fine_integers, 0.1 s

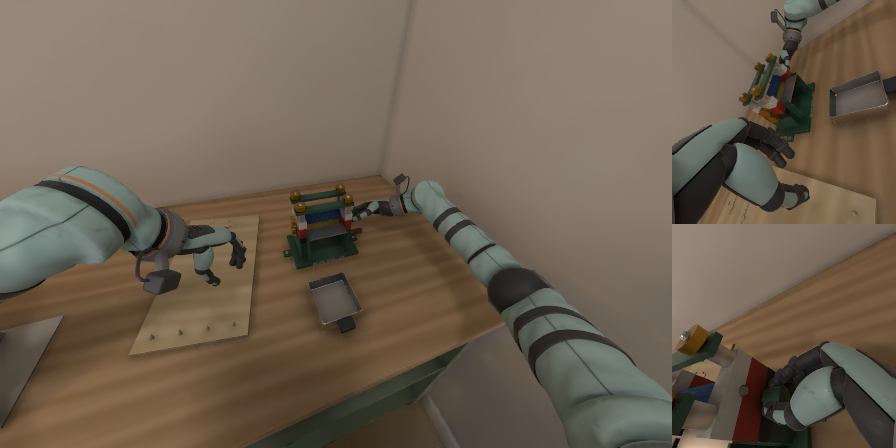R 657 -209 84, -20 94 -28, 89 6 -46, 14, tips 13 25 104, 21 50 106, 5 53 105. L 460 85 162, 0 0 -100, -76 65 0, 30, tips 12 -18 105, 20 -61 105, 5 -61 105. Base. Camera 175 -23 475, 75 -22 -63, -24 -97 4
65670,-20933,8350,-15169,-11383,-5928,1369,1271,2543,10443,2094,5005,10578,539,5337,10498,45956,8510,16177,13230,-28488,17,3015,1218,-1793,10481,2045,-6077,10514,506,-6058,10543,0,0,0

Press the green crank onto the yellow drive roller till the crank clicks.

65653,-20930,8340,-15163,-11383,-5932,0,1467,4043,9944,1895,4205,10190,456,4734,10199,45944,8509,16181,13228,-28486,25,2986,1233,-1856,10481,2042,-6083,10512,500,-6010,10544,-1,6,-3
